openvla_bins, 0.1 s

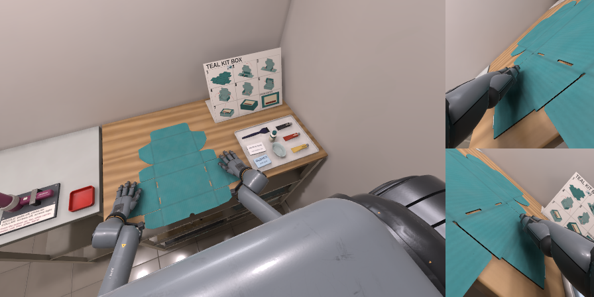R 45 119 868, -8 42 90, -44 -83 34, 28, tips 58 103 74, 33 142 97, 6 154 100, -22 144 98. L -380 253 783, -5 41 91, 27 89 -38, 30, tips 58 -103 74, 33 -144 95, 6 -155 99, -22 -144 97. Base. Camera 1613, 0 -55 -84

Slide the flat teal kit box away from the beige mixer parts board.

132 136 123 128 128 128 67 128 128 128 128 128 128 128 128 129 128 128 128 131 136 123 128 128 128 70 128 128 128 128 128 128 128 129 130 128 128 128 128 128 128
